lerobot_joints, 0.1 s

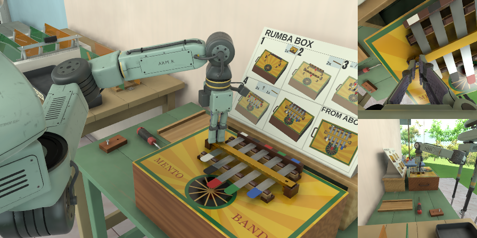R joints -56 100 77 98 -102 -101 163, 727 56 205, 0 0 -100, -45 -89 0, 7. Torso joints 605. Base. Camera 105 -510 737, 57 66 -50, 75 -66 0
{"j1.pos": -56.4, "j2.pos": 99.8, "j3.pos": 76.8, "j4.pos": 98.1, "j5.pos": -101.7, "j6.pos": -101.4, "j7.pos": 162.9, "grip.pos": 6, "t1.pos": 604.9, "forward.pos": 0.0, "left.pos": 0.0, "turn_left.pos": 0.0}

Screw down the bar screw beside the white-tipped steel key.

{"j1.pos": -56.5, "j2.pos": 99.6, "j3.pos": 76.7, "j4.pos": 98.2, "j5.pos": -101.6, "j6.pos": -101.5, "j7.pos": 164.1, "grip.pos": 0, "t1.pos": 605.0, "forward.pos": 0.2, "left.pos": 0.1, "turn_left.pos": 0.0}
